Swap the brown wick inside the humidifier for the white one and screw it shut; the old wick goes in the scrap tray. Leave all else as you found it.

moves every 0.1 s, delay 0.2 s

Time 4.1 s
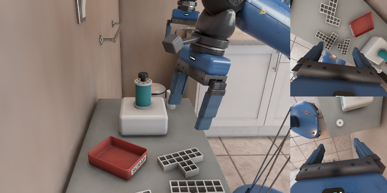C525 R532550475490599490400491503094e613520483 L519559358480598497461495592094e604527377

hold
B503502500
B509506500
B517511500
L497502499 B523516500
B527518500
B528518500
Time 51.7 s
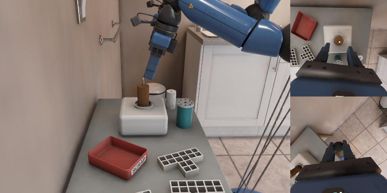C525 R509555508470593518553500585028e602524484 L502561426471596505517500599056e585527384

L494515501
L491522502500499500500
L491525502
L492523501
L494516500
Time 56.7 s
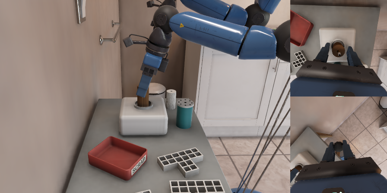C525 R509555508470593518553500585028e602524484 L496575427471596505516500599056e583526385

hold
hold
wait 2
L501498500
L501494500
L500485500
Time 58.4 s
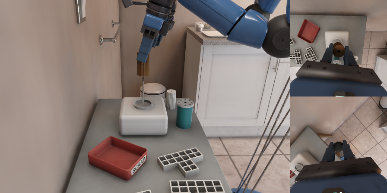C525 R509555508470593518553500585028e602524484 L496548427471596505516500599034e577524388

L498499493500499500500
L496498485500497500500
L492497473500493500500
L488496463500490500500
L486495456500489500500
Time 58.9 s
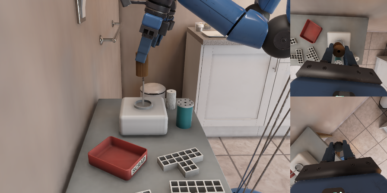C525 R509555508470593518553500585028e602524484 L495548423471596504513500599034e577524388

L485494453500488500500
L485495452500488500500
L486497453499488500500
L487505458499489500500
L489514466500491500500
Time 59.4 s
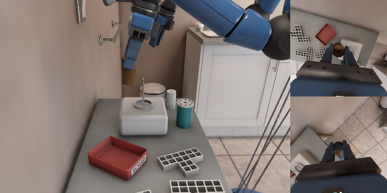C525 R509555508470593518553500585028e602524484 L486545398471596498490500600034e573524382

L493528476500494500500
L495540484499496501500
L497546489499497501500
L498547490500498500500
L498548492500498500500
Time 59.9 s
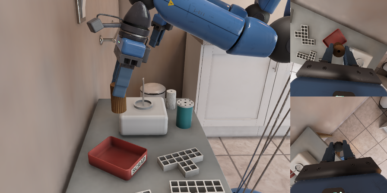C525 R509555508470593518553500585028e602524484 L481563382472596493477500597034e575524378

L498548493
L499547495500499501500
L500542498
L500529500
L500515500
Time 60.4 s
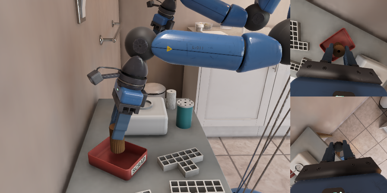C525 R509555508470593518553500585028e602524484 L479586379472596492474500597034e576525377

L501507500500500500500
L501504500500500500521
hold
L500501501
hold
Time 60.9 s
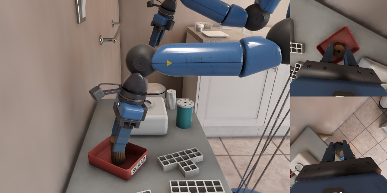C525 R509555508470593518553500585028e602524484 L479593378472596492474500597037e575524377

hold
L500499500
hold
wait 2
L500493500
L500485500
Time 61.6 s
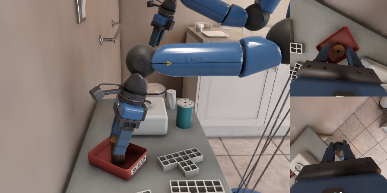C525 R509555508470593518553500585028e602524484 L479593379472596492474500597055e575524377

L502474503
L505468507500502500500
L511473517500505500500
L517483529500507499500
L522492538500509499500
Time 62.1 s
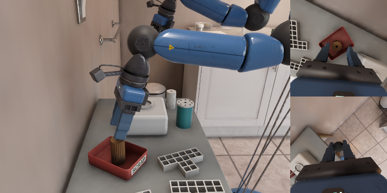C525 R509555508470593519553500585028e602524484 L481582381471595493476500597055e577525377

L525499543500511500500
L526501544500512500500
L526501544500513500500
L526502544500513499500
L526503544501513499500
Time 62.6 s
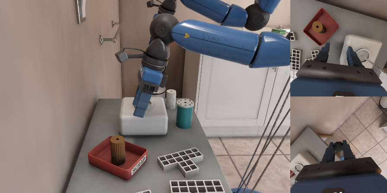C525 R509555508470593519553500585028e602524484 L494579403471596498496501600055e587527379

L525503545501513499500
L526503545501513499500
L526503544500513499500
L526503544500514500500
L526503545501514500500
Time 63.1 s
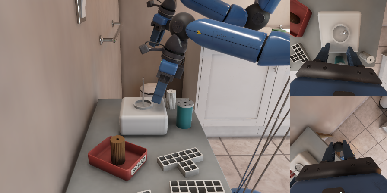C525 R509555508470593519553500585028e602524484 L511580430473596506523501597055e593528381

L526503544501513500500
L525502542501512500500
L522502538501511500500
L516502528501508500500
L509501516501505500500
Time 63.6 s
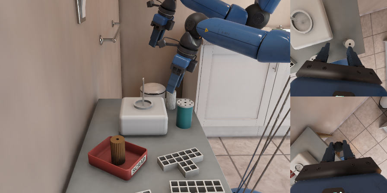C525 R509555508470593519553500585028e602524484 L525582451474596512544501590055e593528384

L504500507501503500500
L502500503
L501500501
hold
hold
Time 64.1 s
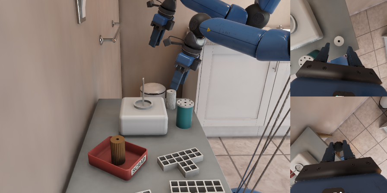C525 R509555508470593519553500585028e602524484 L529582458475596515551500586055e593527386

L498504501
L495511503
L492520505
L489525506
L491519505
L495511503
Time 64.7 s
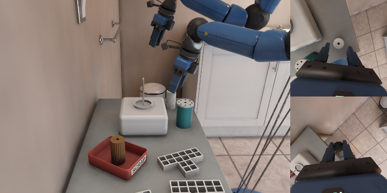C525 R509555508470593519553500585028e602524484 L527587459475596515551500586055e591527388

L498505501
L499503500
hold
hold
L500500500500500500477
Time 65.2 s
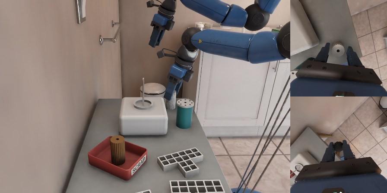C525 R509555508470593518553500585028e602524484 L524594461475596515551500586055e589526391

hold
hold
hold
hold
hold
L500500500
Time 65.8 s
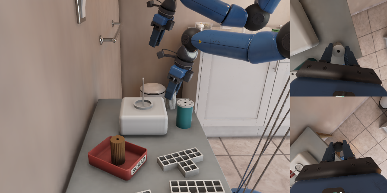C525 R509555508470593518553500585028e602524484 L523594461475596515551500586035e589526391

L500500500500500500497
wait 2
L500493500
L500484499
L498472496
L494463492499498500500
L489459486499495500500
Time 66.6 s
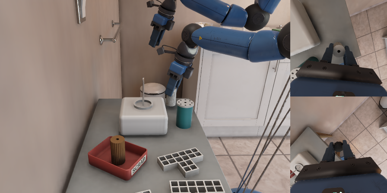C525 R509555508470593518553500585028e602524484 L523587460475596515551500586035e589526390

L484459480500493500500
L482460476500493500500
L481460475500492500500
L480460475500492500500
L480461474500492500500
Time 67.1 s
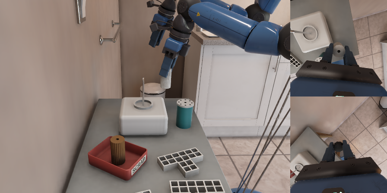C525 R509555508470593518553500585028e602524484 L515567451473596512541500591035e588526389

L479464473499492500500
L478469472499491500500
L477482471500490500500
L477496471500491500500
L483503477500493500500
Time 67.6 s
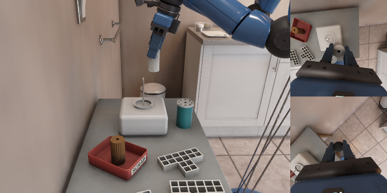C525 R509555508470593518553500585028e602524484 L502547434472596507524499597035e579524390

L490505486500496500500
L496504494499498500500
L499501498
L500500500
hold
